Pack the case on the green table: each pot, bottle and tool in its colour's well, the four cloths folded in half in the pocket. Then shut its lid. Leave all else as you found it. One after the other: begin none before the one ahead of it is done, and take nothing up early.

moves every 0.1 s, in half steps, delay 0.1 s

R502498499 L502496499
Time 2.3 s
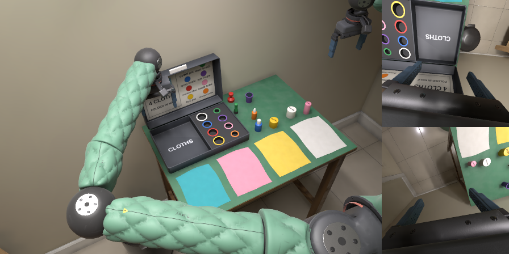C547 R632682502500600500405500470110e751646463 L453699456500600500405500470110e430660333

R499498498 L503496495500502500500
R494502495502500501495 L501498489502506501492
R486508489 L500498477504512501500
R477514484505498503489 L498498465506520500492
R465520481507496504500 L494500452506526500500
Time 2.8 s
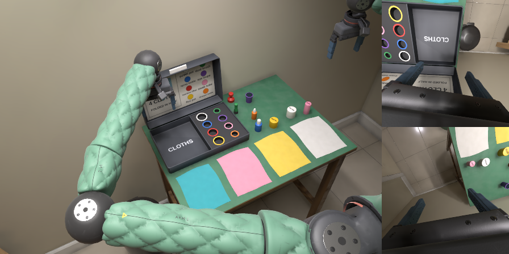C547 R630684501500600501405500470099e750646463 L453699453500600502403500476095e429661330

R458524479509496504494 L494502445509530502494
R456528477509496504500 L494502445509534502500
R458528477509496504495e470504519 L496502451508534500497
R458528479509496504500e468504520 L499502461508534498500
R456526477509496504495e466502520 L501500466507534496497
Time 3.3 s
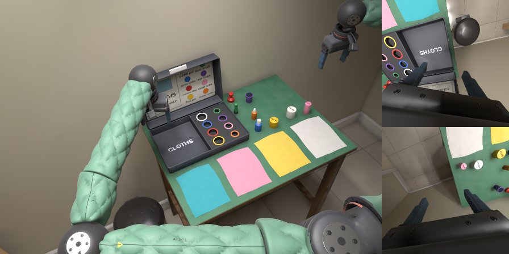C547 R618691496497600509406500466088e745647467 L451700441501600510400501505085e428666314

R456528477509498504500 L502500472507534496500
R456526477507498504494 L503502474507532496496
R456528477507496504500 L502502472507534496500
R456528477510496505495 L502502470507534494497
R455526476510496505500 L504502472507536494500
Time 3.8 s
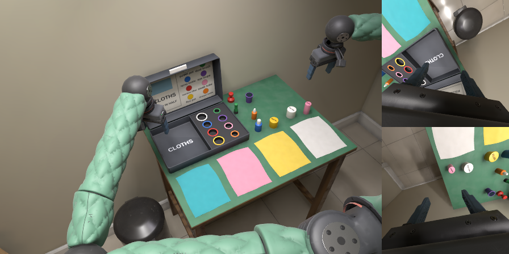C547 R606699490493598517407500463072e737648471 L451702433509599515407503536075e428670303

R458524477509496504494e458504521 L502502472507534496497
R458526477509496504500e456506521 L502502472507534496500
R456526477509496504495e456506521 L502502470507532496496
R456528477509496504500e454510522 L504502472507532496500
R458528479509498504495e452510520 L502502472507534496497
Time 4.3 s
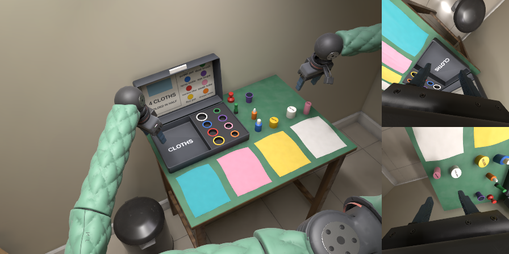C547 R594706484489596525408500460061e727649476 L451703426518597517422503563068e429673294

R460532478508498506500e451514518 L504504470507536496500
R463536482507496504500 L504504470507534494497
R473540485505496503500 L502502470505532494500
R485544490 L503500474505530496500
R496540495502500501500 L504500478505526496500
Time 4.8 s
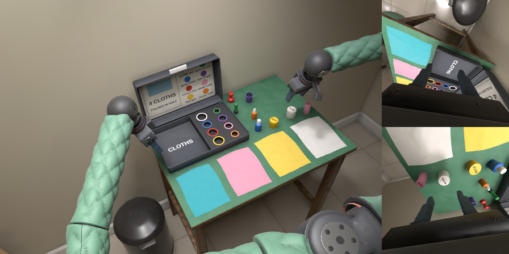C547 R584716479486594531409500458056e717652480 L451705419527595516445502584062e431675286

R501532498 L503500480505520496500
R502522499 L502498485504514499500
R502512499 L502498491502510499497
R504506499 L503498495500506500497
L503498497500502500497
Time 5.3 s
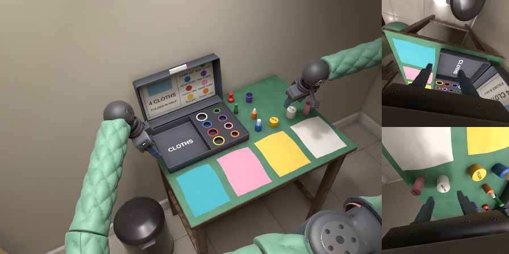C547 R584723479486594532409500458056e716656481 L451706415531594514459500591059e432676283

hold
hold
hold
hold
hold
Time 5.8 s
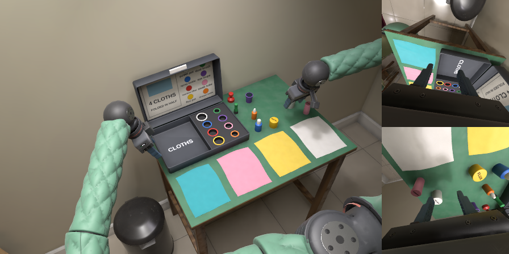C547 R584724479486594531409500458056e716657481 L451706415531594514459500591059e432676282

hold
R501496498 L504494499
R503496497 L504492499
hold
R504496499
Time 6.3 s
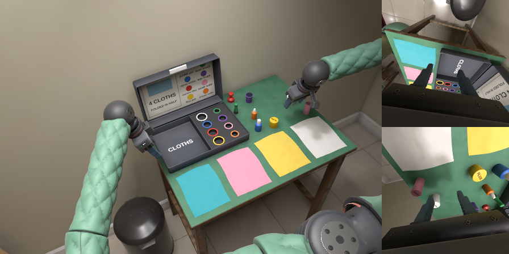C547 R584724479486594531409500458056e716657481 L452705415531594514459500591059e432676283

L503496497
hold
R502498501
R504498507 L502496499
R506500519e498500501
R510500533
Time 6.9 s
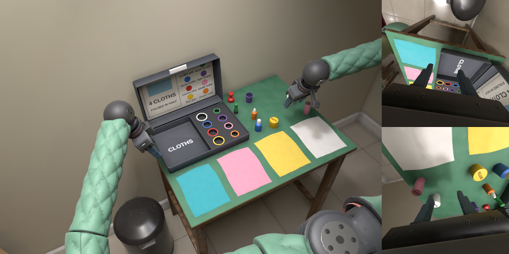C547 R585724480486594531409500458056e717657481 L452705415531594514459500591059e432676282

R512500547
R514502556
R515504558498500501500
R516506556
R513508544e500506500
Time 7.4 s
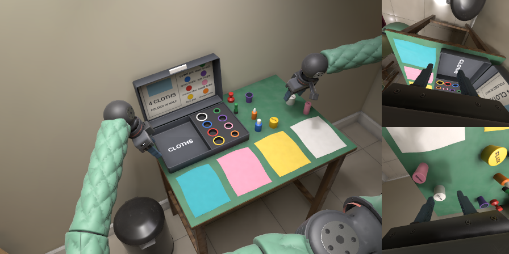C547 R587725492486594531409500458056e720658480 L452705415531594514459500591059e432676283

R509512531e492506502
R505514517
R502512506
R502506501
R502502499
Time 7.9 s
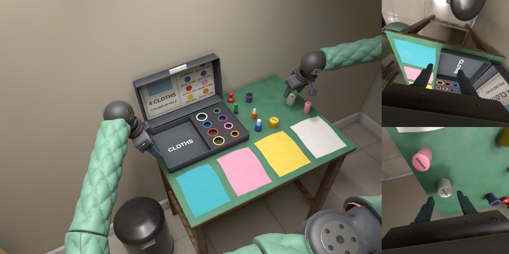C547 R588729500486594530409500458056e722660480 L452705415531594514459500591059e432676282

hold
hold
hold
R503500497
R503504497500500500496
R503514497
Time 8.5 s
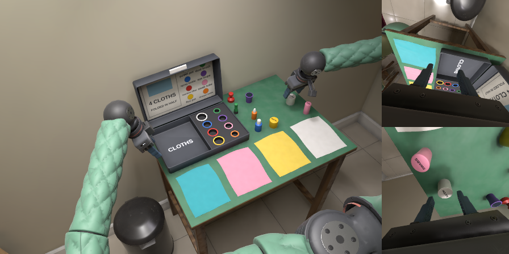C547 R588729500486594531409500458056e722661480 L452705415531594514459500591059e432676282

R503520497502500499495
R503520497
R503514497
R503508497
R501504498
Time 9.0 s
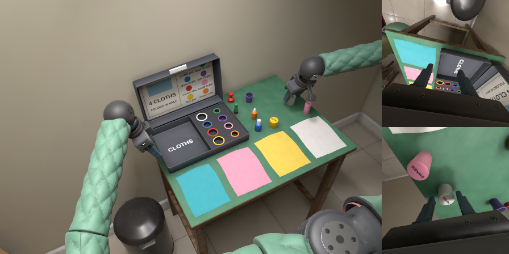C547 R589734499486594531409500458051e722663480 L452705415531594514459500591059e432676282

hold
R502498499
hold
hold
R502498499500500500496
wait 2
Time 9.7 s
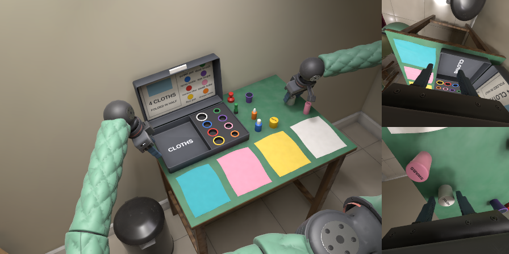C547 R589735499486594531409500458048e722664480 L452705415531594514459500591059e432676282

R501496498501500502496
hold
R504498499500500500496
hold
R502498499500500500496
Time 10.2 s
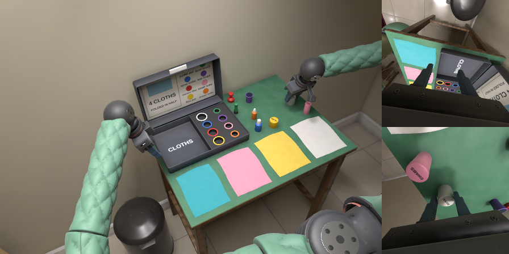C547 R589735499486594531409500458040e722664480 L452705415531594514459500591059e432676282

hold
R501498498500500500496
hold
hold
R502498499
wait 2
R502492499
R502484499
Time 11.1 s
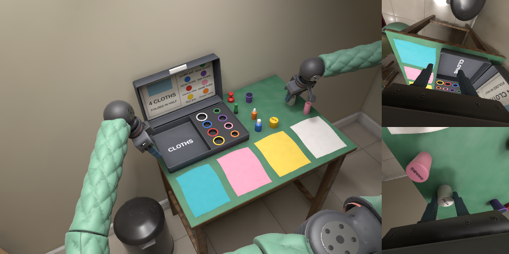C547 R589735499486594531409500458036e722664480 L452705415531594514459500591059e432676282

R502470499
R501456498e494478500
R501440498e493468498
R499430496
R482426495
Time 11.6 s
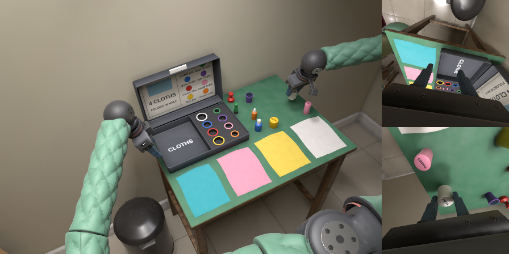C547 R589725499486594531409500458036e722659480 L452705415531594514459500591059e432676282

R460436491
R437458485e428478519
R422480483e417486522
R417494480e409498523
R417498480e406500519
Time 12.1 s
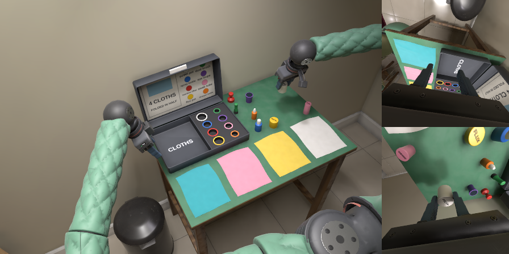C547 R574714496486594531409500458036e710652482 L452705415531594514459500591059e432676282

R417498480e409500516
R417496480e404500514
R417496480e407502510
R415496479e404504507
R415498479e401504504
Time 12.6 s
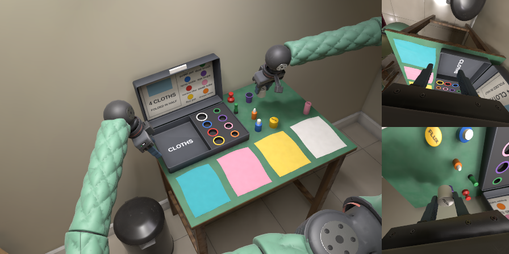C547 R552714491486594531409500458036e687650485 L452705415531594514459500591059e432676282

R415496479
R419496480
R417496480
R417496480e404506491
R415496479e402504487
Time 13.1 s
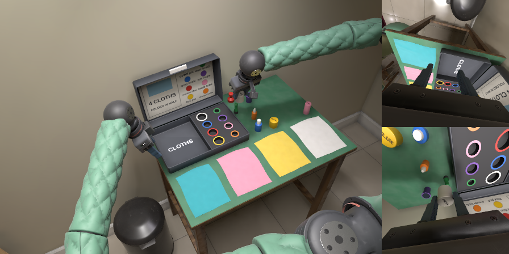C547 R529714486486594531409500458036e664651485 L452705415531594514459500591059e432676283

R417496480e404508484
R417496480e405512482
R417496480e406514479
R417496480e405514476
R419500480e411516474
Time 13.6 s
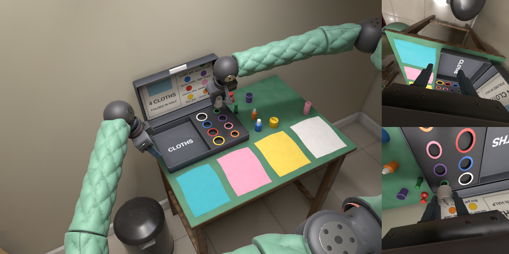C547 R506714481486594531409500458036e642651480 L452705415531594514459500591059e432676283

R430506483e417518474
R449520488
R469532493
R488536495
R499530496
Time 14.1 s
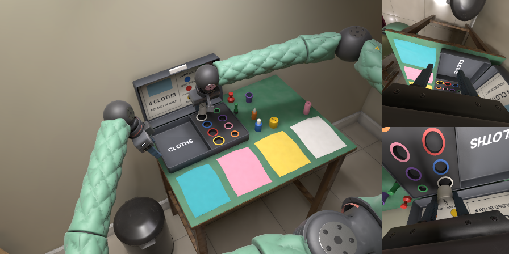C547 R491720477486594531409500458036e625655475 L452705415531594514459500591059e432676283

R504520499
R502512499
hold
hold
hold
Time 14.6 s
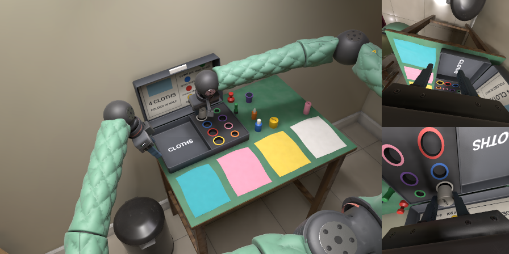C547 R491724477486594531409500458036e624658475 L452705415531594514459500591059e432676283

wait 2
R503500497
R502502499
R500502500
R500500500
R501500498
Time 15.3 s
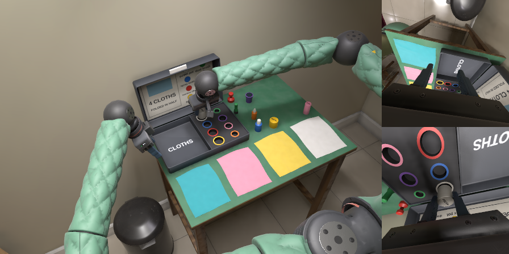C547 R491725477486594531409500458036e624659475 L452705415531594514459500591059e432676283

hold
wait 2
R502498499
R502500499
R502502499
R502504499
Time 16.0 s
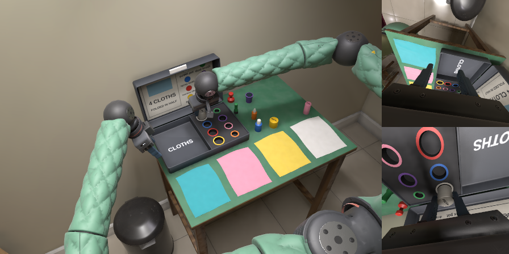C547 R491726477486594531409500458036e624659475 L452705415531594514459500591059e432676283

R504506499
R504508499e486510496
R502508499
R501506498
R501504498
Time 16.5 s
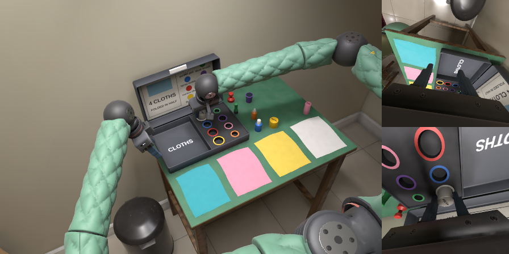C547 R491729477486594531409500458036e624660475 L452705415531594514459500591059e432676283

R502502499
hold
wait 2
R504496499500500500512
hold
hold
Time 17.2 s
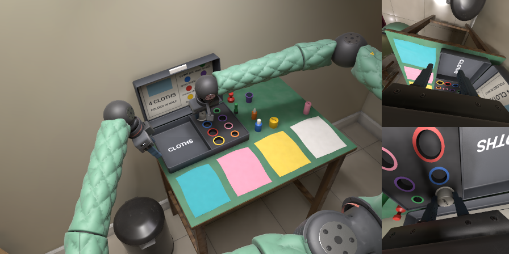C547 R491730477486594531409500458036e624661475 L452705415531594514459500591059e432676283

R501498498
hold
hold
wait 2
R502488499
R502478499
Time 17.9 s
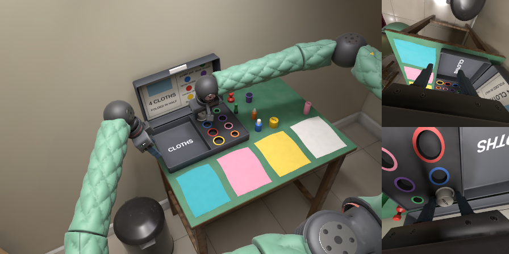C547 R491730477486594531409500458048e624661475 L452705415531594514459500591059e432676283

R504462499
R508450498
R526440495e513474500
R547442490e531470507
R569460488e553480516
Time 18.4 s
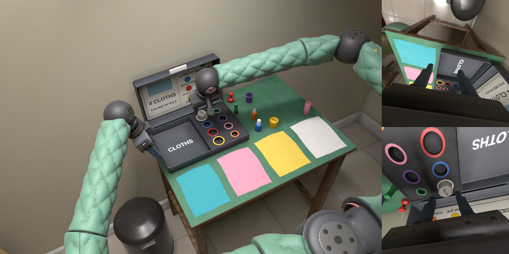C547 R493721477486594531409500458048e626656476 L452705415531594514459500591059e432676283

R584484488e564492521
R590498486e569500522
R592498486e570498519
R591498484
R594496485
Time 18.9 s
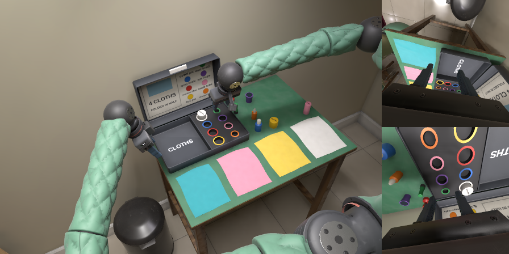C547 R513716474485594531409500458048e645651481 L452705415531594514459500591059e432676283

R594496485
R592498486e572500510
R591498484e569500507
R591496484e574498505
R589498484e576504505
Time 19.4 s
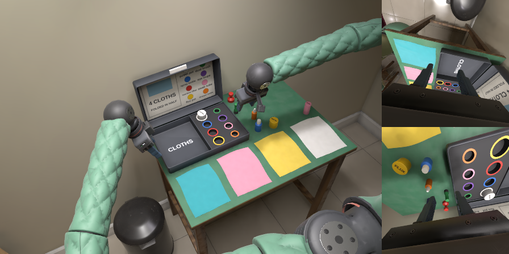C547 R537716471486594531409500458048e667649485 L452705415531594514459500591059e432676283

R590498486e573504501
R590504486e573508500
R585512485e568514499
R564530490e548522501
R536544494e520530505
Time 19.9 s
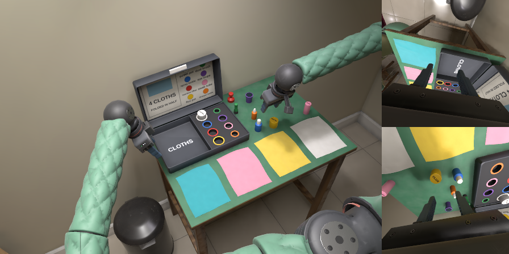C547 R560717467486594531409500458048e689649485 L452705415531594514459500591059e432676283

R514548498e500532506
R504540499e492528507
R501526498e491520505
R501512498
R503504497
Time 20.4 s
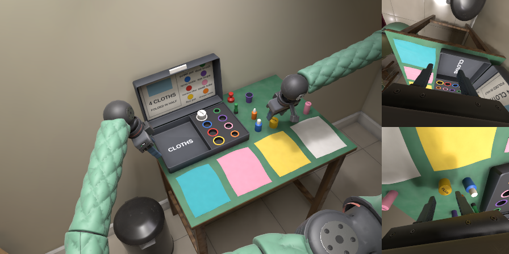C547 R564728467486594531409500458048e692655486 L452705415531594514459500591059e432676283

hold
R502498499
hold
hold
hold
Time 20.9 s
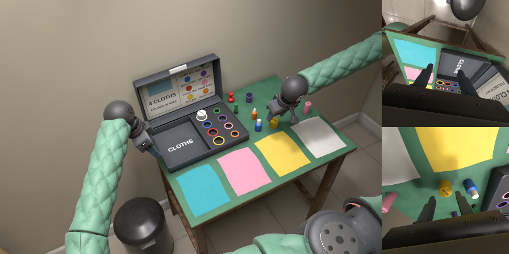C547 R565729467486594531409500458048e691656486 L452705415531594514459500591059e432676283

R502500499
R502506499
R502514499
R501520498
R499520498
R500518500
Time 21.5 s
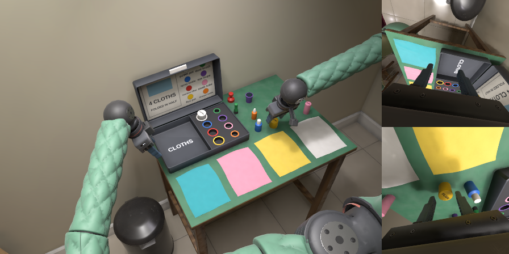C547 R564733467486594531409500458048e691658486 L452705415531594514459500591059e432676283

R502512499
R502506499
hold
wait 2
R502498499501500502496
hold
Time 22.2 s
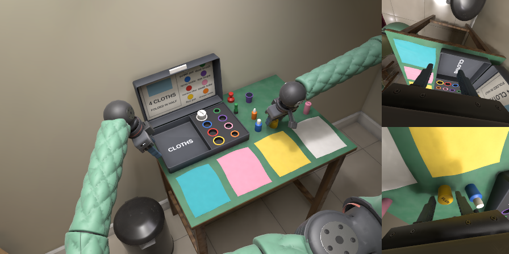C547 R564735467486594531409500458048e690660486 L452705415531594514459500591059e432676283

R503498497500500500496
R503498497500500500496
hold
R502496499500500500496
R502496499
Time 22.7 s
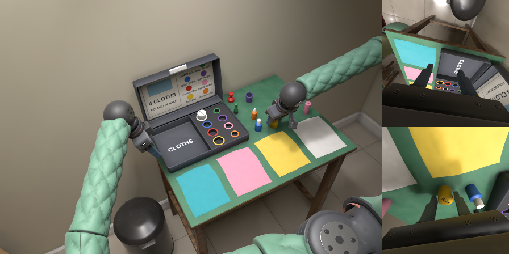C547 R564736467485594531409500458040e691660486 L452705415531594514459500591059e432676283

R502496499500500500496
R502498499
R502498499500500500496
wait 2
R501492498
R501484498
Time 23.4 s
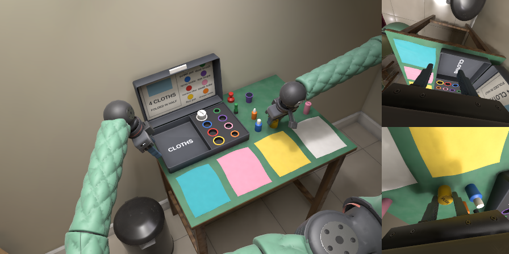C547 R564735467486594531409500458034e691660486 L452705415531594514459500591059e432676283

R502470499e498482499
R502456499
R502440499
R499432496
R483426490
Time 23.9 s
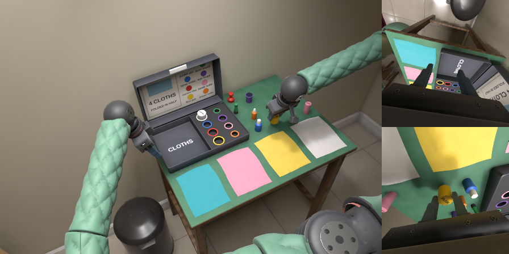C547 R564727467486594531409500458034e691655486 L452705415531594514459500591059e432676283

R462434484e453464497
R441458476e425474499
R426480469e409490502
R420494467e402500501
R421498467e401504498
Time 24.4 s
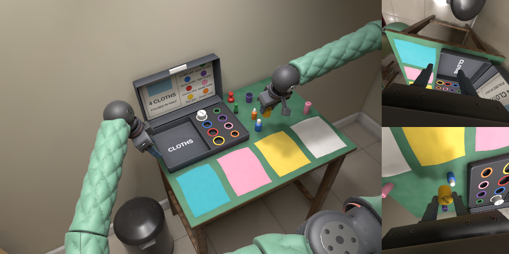C547 R552714462486594531409500458034e679647485 L452705415531594514459500591059e432676282

R419496465e400504494
R419496465e402506491
R421496467e405506488
R421496467e408504485
R421498467
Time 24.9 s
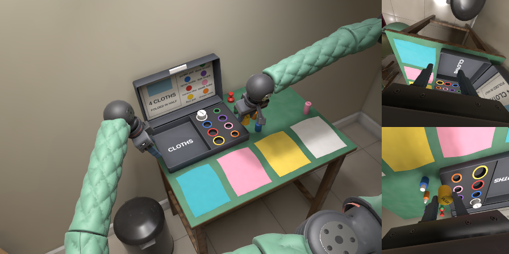C547 R531714454486594531409500458034e655646482 L452705415531594514459500591059e432676283

R421498467
R424502468
R433508472
R455522480e441520484
R475536486e460524491
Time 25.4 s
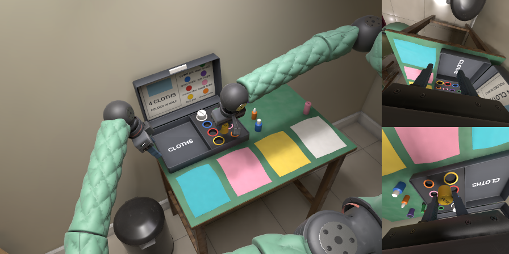C547 R510715445486594531409500458034e634648477 L452705415531594514459500591059e432676283

R492538494
R499532498
R502520499
R502512499
hold
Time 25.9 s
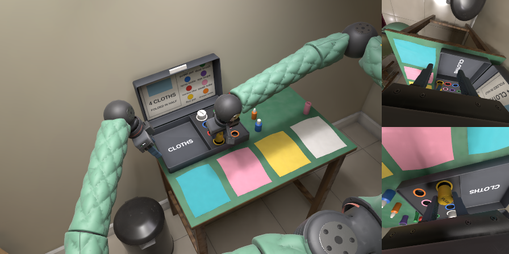C547 R507724444486594531409500458034e629652476 L452705415531594514459500591059e432676283

hold
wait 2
R503498497
hold
hold
R502496499
